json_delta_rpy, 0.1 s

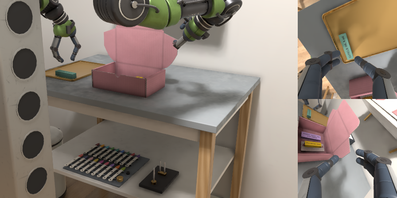R 493 -203 976, 64 69 -35, 66 -26 70, 41, tips 0 -30 145, 12 29 147, -12 29 147. L 454 279 845, -2 -1 -100, 90 -43 -1, 34, tips 0 26 145, 12 -25 147, -12 -25 146. Base. Camera -609 -677 1170, 83 45 -34, 48 -88 2

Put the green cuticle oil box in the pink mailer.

{"left": {"position": {"x": 0.0, "y": 5.0, "z": 0.5}, "rotation": {"roll": -3.0, "pitch": 0.7, "yaw": 5.2}}}
